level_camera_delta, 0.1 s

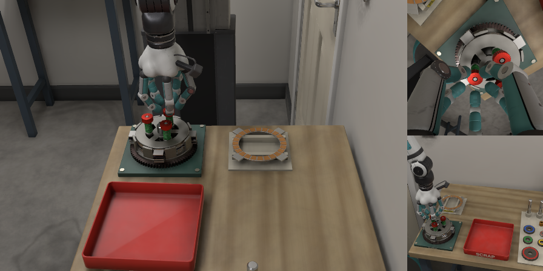R -108 596 930, 0 100 0, -99 0 13, 32, tips 0 -24 146, 22 -7 146, 14 19 146, -14 19 146, -23 -7 146. Base. Camera 1562, -3 59 80, 100 5 0

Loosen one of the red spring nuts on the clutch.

R501513500499514499501t500500500i500499500m500500500r500500500l500500500
